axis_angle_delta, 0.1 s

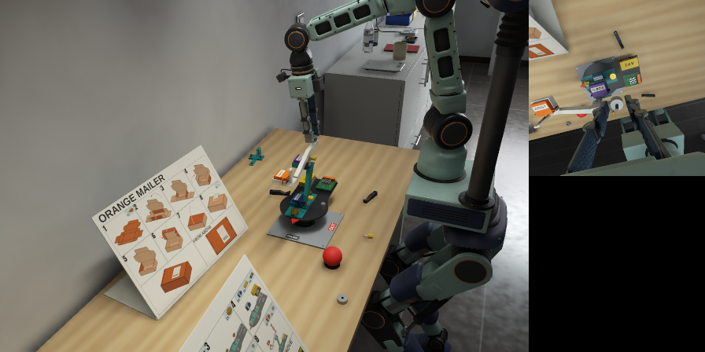R 393 119 289, -15 -1 -99, 0 -100 1, 37. Base. Camera -34 1288 865, 39 -77 -50, -90 -43 -4

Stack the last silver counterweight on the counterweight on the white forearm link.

position: 0.1 0.0 0.6
